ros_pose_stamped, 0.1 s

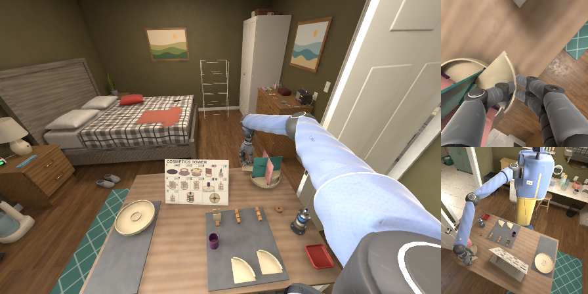R 900 -648 110, -2 0 -100, 98 21 -2, 0, tips 0 -9 176, 15 10 178, -15 10 177. Head -26 34. Camera 128 -70 914, 75 -35 -57, -43 -90 -2
pose: {position: {x: 0.9002, y: -0.6478, z: 0.1104}, orientation: {x: -0.627, y: -0.779, z: 0.007, w: 0.010}}
gripper: {position: 0.0000}
thumb: {thumb_x: 0.0000, thumb_y: -0.0087, thumb_z: 0.1760}
index: {index_x: 0.0152, index_y: 0.0098, index_z: 0.1778}
middle: {middle_x: -0.0152, middle_y: 0.0102, middle_z: 0.1773}
head: {pan: -0.446, tilt: 0.596}

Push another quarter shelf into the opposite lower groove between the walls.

pose: {position: {x: 0.8978, y: -0.6529, z: 0.1097}, orientation: {x: -0.626, y: -0.779, z: 0.007, w: 0.010}}
thumb: {thumb_x: 0.0000, thumb_y: 0.0092, thumb_z: 0.1666}
index: {index_x: 0.0152, index_y: -0.0048, index_z: 0.1711}
middle: {middle_x: -0.0152, middle_y: -0.0046, middle_z: 0.1705}
